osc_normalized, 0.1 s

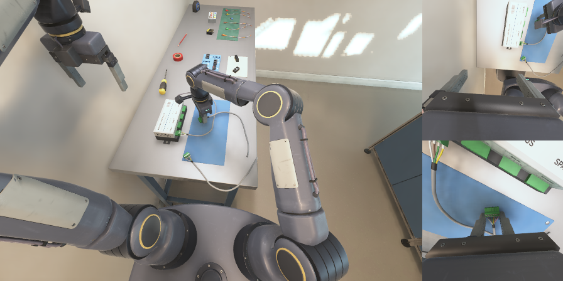R 550 113 867, 2 -3 -100, 85 52 0, 30. L 375 346 1173, 0 0 -100, 0 -100 0, 110. Camera 42 11 1471, 54 7 -84, 13 -99 0

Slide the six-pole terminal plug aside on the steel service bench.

[0.003, 0.000, 0.010, 0.000, -0.006, -0.007, 1.00, 0.000, 0.000, 0.000, 0.000, 0.000, 0.000, -1.00]
